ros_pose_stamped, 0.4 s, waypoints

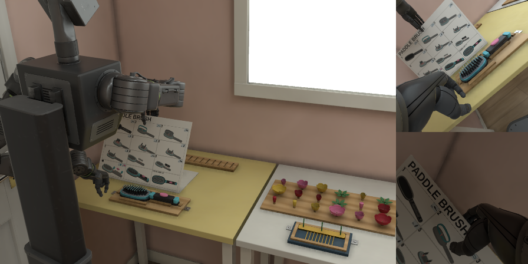R 559 168 1049, -6 -1 -100, 95 32 -6, 40, tips 13 13 104, 18 66 105, 3 66 105, -10 66 102, -23 68 92. L 205 109 892, 0 -1 -100, -99 -16 0, 7, tips 13 -25 104, 13 -54 105, 5 -37 62, -8 -34 55, -18 -33 50. Base. Camera -781 -1013 1758, 76 52 -40, 55 -83 -4
right_pose: {position: {x: 0.5589, y: 0.1680, z: 1.0493}, orientation: {x: -0.584, y: -0.811, z: 0.022, w: 0.021}}
right_gripper: {position: 0.0403}
right_thumb: {thumb_x: 0.0126, thumb_y: 0.0129, thumb_z: 0.1043}
right_index: {index_x: 0.0179, index_y: 0.0659, index_z: 0.1051}
right_middle: {middle_x: 0.0030, middle_y: 0.0657, middle_z: 0.1052}
right_ring: {ring_x: -0.0101, ring_y: 0.0663, ring_z: 0.1024}
right_little: {little_x: -0.0232, little_y: 0.0678, little_z: 0.0915}
left_pose: {position: {x: 0.2048, y: 0.1088, z: 0.8915}, orientation: {x: 0.762, y: -0.648, z: 0.001, w: 0.002}}
left_gripper: {position: 0.0073}
left_thumb: {thumb_x: 0.0126, thumb_y: -0.0253, thumb_z: 0.1043}
left_index: {index_x: 0.0129, index_y: -0.0536, index_z: 0.1051}
left_middle: {middle_x: 0.0054, middle_y: -0.0367, middle_z: 0.0621}
left_ring: {ring_x: -0.0082, ring_y: -0.0338, ring_z: 0.0553}
left_little: {little_x: -0.0181, little_y: -0.0330, little_z: 0.0501}
base: {forward: 0.0000, left: 0.0000, turn_left: 0.000}

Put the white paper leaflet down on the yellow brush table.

right_pose: {position: {x: 0.5582, y: 0.1695, z: 1.0577}, orientation: {x: -0.584, y: -0.811, z: 0.022, w: 0.021}}
right_gripper: {position: 0.0400}
right_thumb: {thumb_x: 0.0125, thumb_y: 0.0131, thumb_z: 0.1043}
right_index: {index_x: 0.0179, index_y: 0.0663, index_z: 0.1055}
right_middle: {middle_x: 0.0030, middle_y: 0.0662, middle_z: 0.1050}
right_little: {little_x: -0.0231, little_y: 0.0678, little_z: 0.0915}
left_gripper: {position: 0.0075}
left_thumb: {thumb_x: 0.0124, thumb_y: -0.0254, thumb_z: 0.1045}
left_index: {index_x: 0.0123, index_y: -0.0534, index_z: 0.1051}
left_ring: {ring_x: -0.0083, ring_y: -0.0340, ring_z: 0.0547}
left_little: {little_x: -0.0177, little_y: -0.0333, little_z: 0.0494}
